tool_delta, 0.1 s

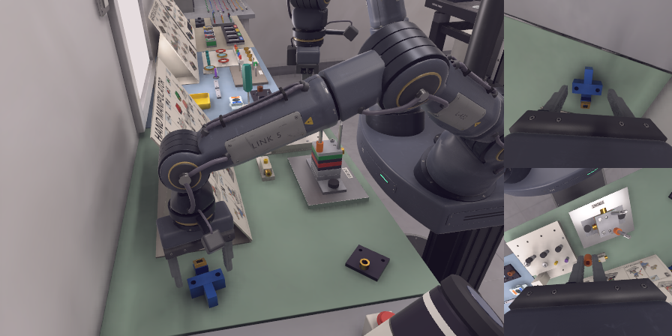R 110 347 799, 0 100 0, -13 0 -99, 14. L -104 494 423, 0 100 0, -93 0 -36, 76. Base. Camera 1323, -2 56 83, 100 4 0

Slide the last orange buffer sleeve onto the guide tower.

R534534478500501500486 L500500500 B500500500
